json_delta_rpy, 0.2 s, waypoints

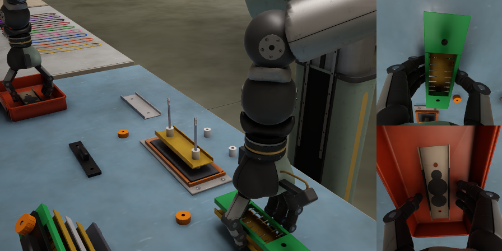R 650 -460 29, 0 0 -100, -100 -5 0, 69, tips 0 -44 144, 23 43 146, 0 43 146, -23 43 146. L 460 378 38, 0 0 -100, 100 -1 0, 46, tips 0 34 145, 23 -30 146, 0 -30 146, -23 -30 147. Base. Camera 813 776 488, -44 -78 -45, -87 50 -1

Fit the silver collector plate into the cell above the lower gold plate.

{"right": {"position": {"x": -2.7, "y": 0.9, "z": 36.1}, "rotation": {"roll": 0.0, "pitch": -0.2, "yaw": 0.0}, "thumb": {"thumb_x": 0.0, "thumb_y": 0.5, "thumb_z": 0.4}, "index": {"index_x": 0.0, "index_y": -0.2, "index_z": 0.0}, "middle": {"middle_x": 0.0, "middle_y": 0.3, "middle_z": 0.0}, "ring": {"ring_x": 0.0, "ring_y": 0.3, "ring_z": 0.0}}, "left": {"position": {"x": -0.3, "y": -0.1, "z": 0.9}, "grip": 0.25, "thumb": {"thumb_x": 0.0, "thumb_y": -23.5, "thumb_z": -6.2}, "index": {"index_x": 0.0, "index_y": 13.5, "index_z": -3.0}, "middle": {"middle_x": 0.0, "middle_y": 13.5, "middle_z": -3.0}, "ring": {"ring_x": 0.0, "ring_y": 13.0, "ring_z": -2.9}}, "base": {"forward": -0.1, "left": -0.2, "turn_left": 0.0}}
